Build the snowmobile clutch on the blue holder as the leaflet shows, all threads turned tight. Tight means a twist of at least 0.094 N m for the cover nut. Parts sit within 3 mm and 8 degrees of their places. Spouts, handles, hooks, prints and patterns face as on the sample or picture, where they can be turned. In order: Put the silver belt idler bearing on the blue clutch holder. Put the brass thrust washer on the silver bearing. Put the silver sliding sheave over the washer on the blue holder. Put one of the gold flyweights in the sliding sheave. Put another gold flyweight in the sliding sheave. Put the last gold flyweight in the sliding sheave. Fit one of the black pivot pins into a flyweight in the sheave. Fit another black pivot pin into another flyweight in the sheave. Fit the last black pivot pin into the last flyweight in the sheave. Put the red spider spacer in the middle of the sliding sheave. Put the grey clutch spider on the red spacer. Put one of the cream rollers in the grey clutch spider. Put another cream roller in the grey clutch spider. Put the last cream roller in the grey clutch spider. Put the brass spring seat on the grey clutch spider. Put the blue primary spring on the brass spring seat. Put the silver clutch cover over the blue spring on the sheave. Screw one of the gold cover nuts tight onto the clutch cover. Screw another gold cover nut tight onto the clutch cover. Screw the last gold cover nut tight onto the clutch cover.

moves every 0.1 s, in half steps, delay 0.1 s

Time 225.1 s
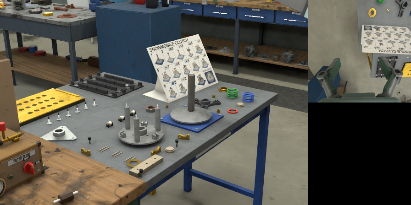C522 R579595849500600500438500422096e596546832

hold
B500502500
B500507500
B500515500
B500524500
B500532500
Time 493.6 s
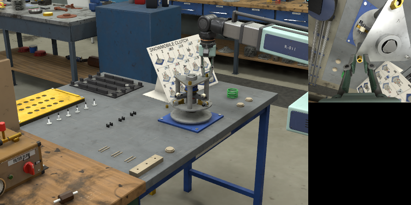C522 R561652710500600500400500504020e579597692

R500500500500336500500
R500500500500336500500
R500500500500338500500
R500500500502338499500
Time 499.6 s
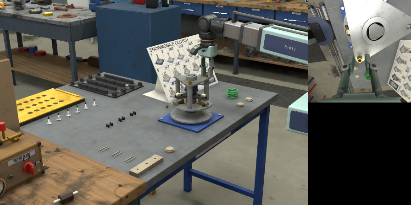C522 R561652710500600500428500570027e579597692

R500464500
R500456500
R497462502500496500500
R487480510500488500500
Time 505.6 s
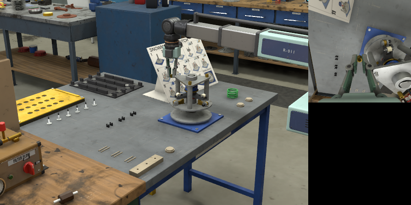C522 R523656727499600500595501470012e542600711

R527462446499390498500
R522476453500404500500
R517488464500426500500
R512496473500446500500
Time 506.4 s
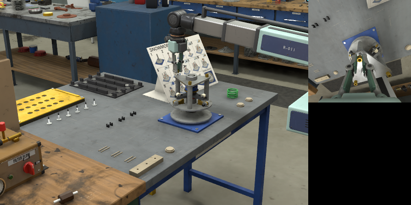C522 R528648715500600500586500551012e548593700

hold
hold
R500504503
R500508503
R500512503
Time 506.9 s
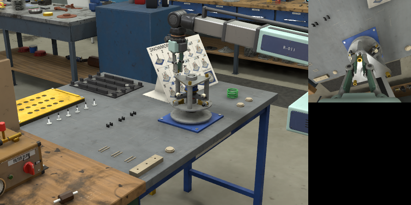C522 R528648715500600500585500552012e548593699

R501512502
R501512502
R500510500
R500508500
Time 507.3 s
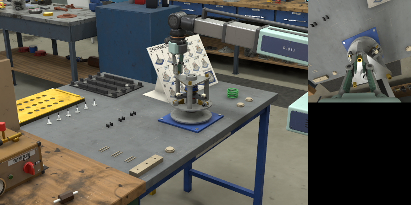C522 R529650715500600500585500552012e548595700

R500508500
hold
R500504500500508500500
R500504500500546500500
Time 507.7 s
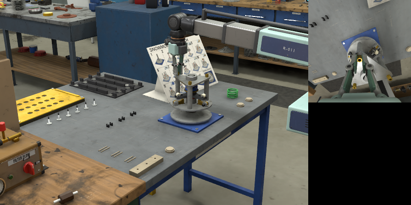C522 R529651715500600500586500552012e548596700

R500504500500590500500
R500504500500626500500
R500504500500644500500
R500504500500650500500
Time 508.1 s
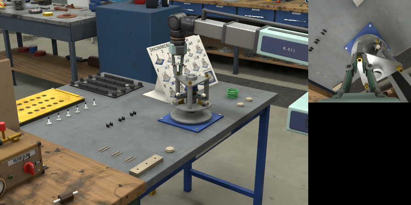C522 R529651715500600500600500510012e548596700

R500504500500652500500
R500504500500654500500
R500504500500654500500
R500504500500654500500
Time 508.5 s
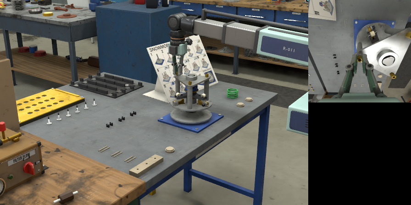C522 R528651715500600500576500435012e548596700

R500504500500654500500
R500504500500654500500
R500504500500654500500
R500504500500654500500
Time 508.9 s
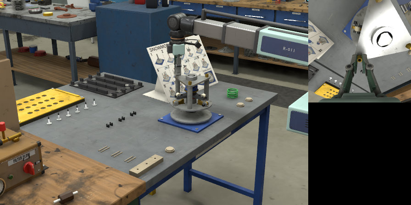C522 R528651715500600500504500400012e548596700

R500504500500654500500
R500504500500654500500
R500504500500654500500
R500504500500654500500
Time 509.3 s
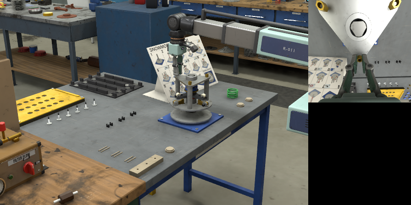C522 R528651715501600500430500429012e548596700

R502504499500652500500
R502504499500652500500
R502504499498654501500
R502504499498654501500
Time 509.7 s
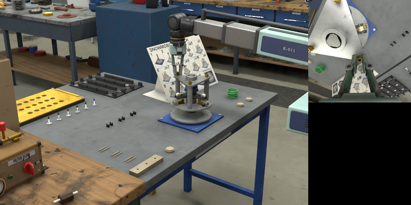C522 R529651715500600500400500502012e548596700

R502504499498654501500
R500504500500654500500
R500504500500654500500
R500504500500654500500
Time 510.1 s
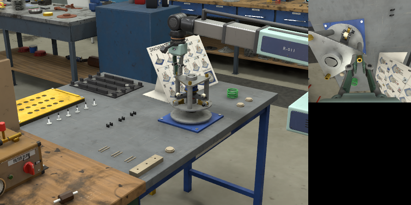C522 R529651715500600500433500574012e548596700

R502504499500654500500
R499504498498654501500
R499504498500646500500
R500504500500608500500
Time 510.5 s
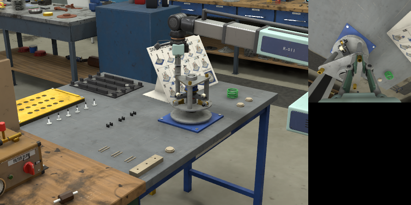C522 R529651715499600500509500600012e548596700

R500504500500564500500
hold
hold
hold
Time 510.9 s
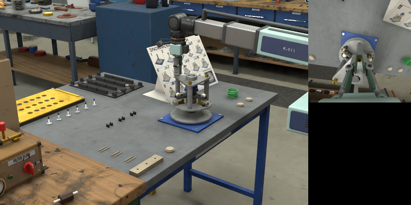C522 R529651715499600500544500590012e548596700

hold
R500500500
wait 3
R500500500500500500510
R500500500500500500508
hold
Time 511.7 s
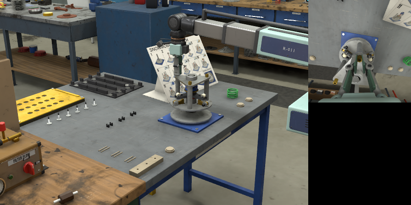C522 R529651715499600500545500590012e548596700

hold
R500500500500496500500
R500502500500460500500
R500502500499414498500
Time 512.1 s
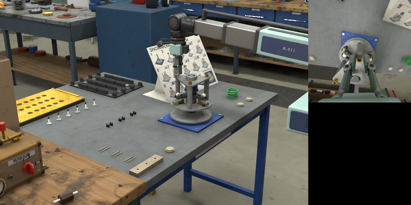C522 R529651715499600500544500590020e548596700

R500502500499372498500
R500500500499350498500
R500500500500342500500
R500500500500338500500
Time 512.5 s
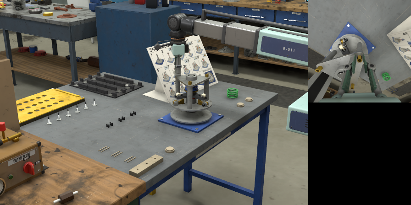C522 R529651715500600500481500598020e548596700

R500500500500338500500
R500500500500338500500
R500500500500338500500
R500500500500338500500
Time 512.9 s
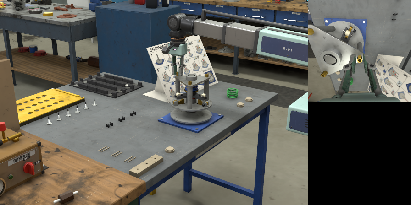C522 R529651715500600500413500549020e548596700

R500500500500336500500
R500500500500336500500
R500500500500336500500
R500500500500338500500
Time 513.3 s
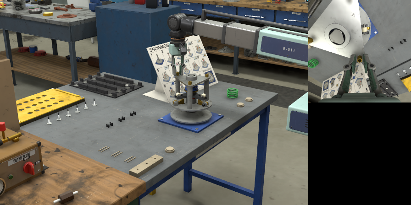C522 R529651715500600500407500464020e548596700

R500500500500338500500
R500500500500338500500
R500500500500338500500
R500500500500338500500
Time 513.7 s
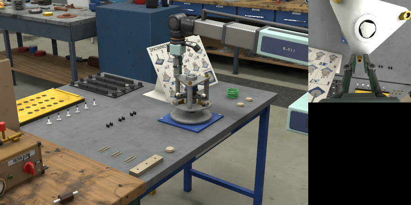C522 R529651715500600500467500406020e548596700

R500500500500338500500
R500500500500336500500
R500500500500336500500
R500500500500338500500
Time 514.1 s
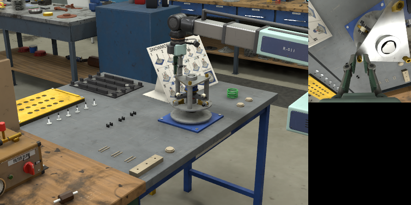C522 R529651715500600500551500414020e548596700

R500500500500338500500
R500500500500340500500
R500500500500376500500
R500500500500424500500
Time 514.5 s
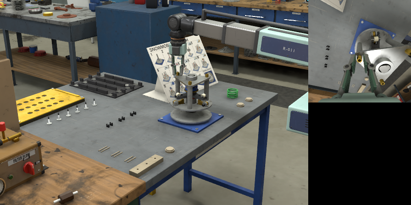C522 R529651715500600500599500483020e548596700

hold
hold
hold
hold
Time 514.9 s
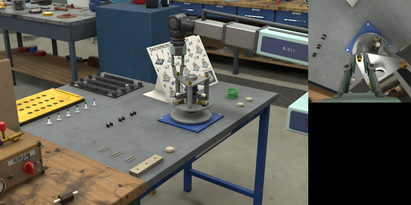C522 R529651715500600500600500506020e548596700

R500500500500500500480
hold
hold
hold
hold
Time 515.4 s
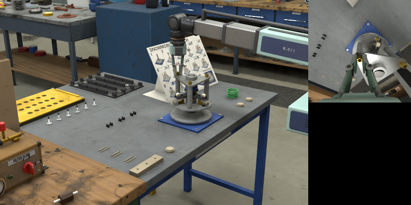C522 R529651715500600500600500506012e548596700

hold
R500500500500548500500
R500500500500598500500
R500500500500638500500
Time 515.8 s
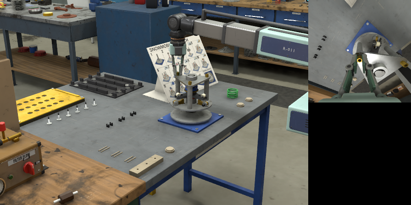C522 R529651715500600500600500496012e548596700

R500500500500654500500
R500500500500660500500
R500500500500662500500
R500500500500662500500
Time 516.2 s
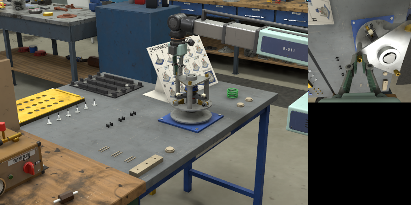C522 R529651715500600500566500425012e548596700

R500500500500662500500
R500500500500662500500
R500500500500664500500
R500500500500664500500
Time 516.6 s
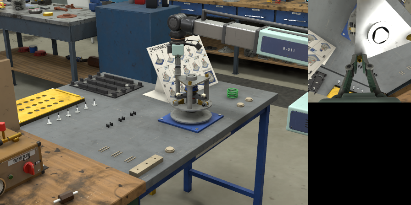C522 R529651715500600500485500401012e548596700

R500500500500664500500
R500500500500662500500
R500500500500662500500
R500500500500662500500
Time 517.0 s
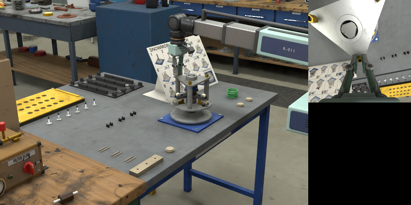C522 R529651715500600500415500448012e548596700

R500500500500662500500
R500500500500662500500
R500500500500662500500
R500500500500664500500
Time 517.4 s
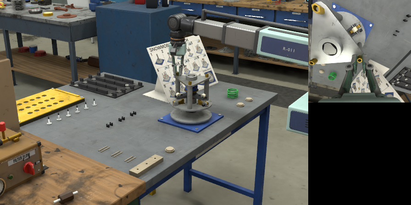C522 R529651715500600500405500532012e548596700

R500500500500664500500
R500500500500664500500
R500500500500662500500
R500500500500662500500
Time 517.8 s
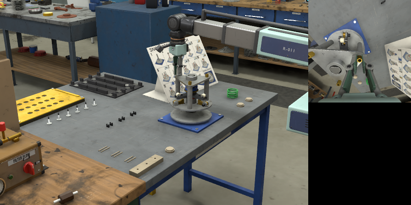C522 R529651715500600500464500593012e548596700

R500500500500654500500
R500500500500614500500
R500500500500568500500
hold
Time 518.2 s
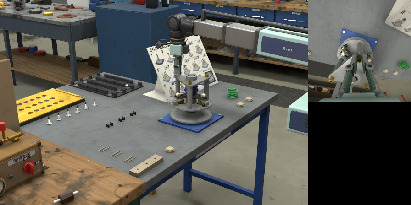C522 R529651715500600500538500593012e548596700

hold
hold
hold
R500500500500500500510
R500500500500500500508
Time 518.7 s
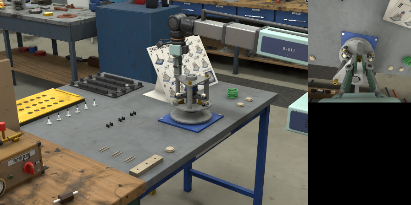C522 R529651715500600500545500589012e548596700

hold
hold
R500500500500492500500
R500500500500452500500
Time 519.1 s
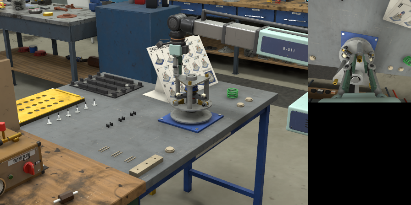C522 R529651715500600500545500589020e548596700

R500500500500404500500
R500500500500366500500
R500500500500346500500
R500500500500340500500
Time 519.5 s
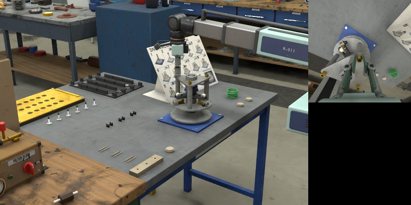C522 R529651715500600500498500600020e548596700

R500500500500338500500
R500500500500338500500
R500500500500338500500
R500500500500338500500
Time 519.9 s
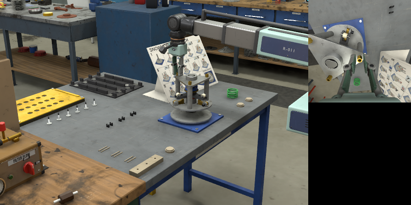C522 R529651715500600500423500563020e548596700

R500500500500338500500
R500500500500338500500
R500500500500336500500
R500500500500336500500
